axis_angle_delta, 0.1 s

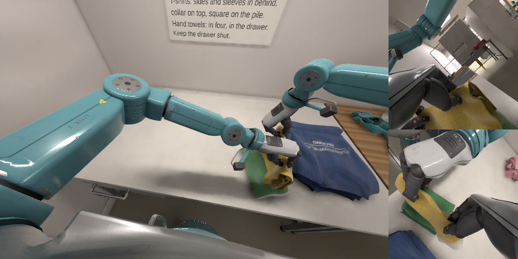R 479 -246 1012, 0 -54 -84, 0 84 -54, 2, tips 16 30 126, 21 47 125, 3 47 125. L 363 -245 1011, -1 -57 -82, 0 82 -57, 4, tips 14 -31 124, 21 -48 125, 3 -51 128. Base. Head 10 50. Camera 132 14 1395, 63 11 -77, 18 -98 0

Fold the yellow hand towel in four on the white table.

right position: 0.0 -0.4 -0.4; rotation: -0.96 0.16 0.23 0.1; gripper: 0.0; thumb: 0.5 4.4 -2.1; index: -0.4 -2.4 -1.4; middle: 0.2 -1.2 -0.7
left position: 0.0 -0.4 -0.4; rotation: -0.98 0.16 -0.12 0.1; gripper: 0.1; thumb: 0.6 -3.9 -1.8; index: -0.4 2.5 -1.4; middle: 0.2 1.7 -1.0
base: 0.0 0.0 0.0
